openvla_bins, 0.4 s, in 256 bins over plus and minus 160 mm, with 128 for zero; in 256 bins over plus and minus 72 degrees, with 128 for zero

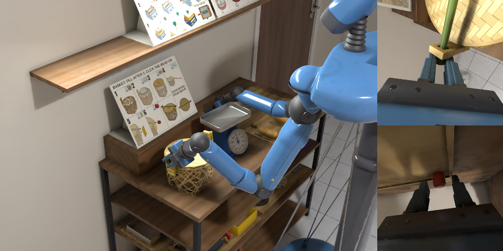R 122 -78 2590, -53 36 77, -65 41 -64, 46. L -81 145 1932, -54 37 76, 55 84 -1, 20. Base. Camera 2140, 0 -85 -53

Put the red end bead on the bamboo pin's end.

126 129 131 128 128 129 29 128 128 128 128 128 128 28 128 128 128
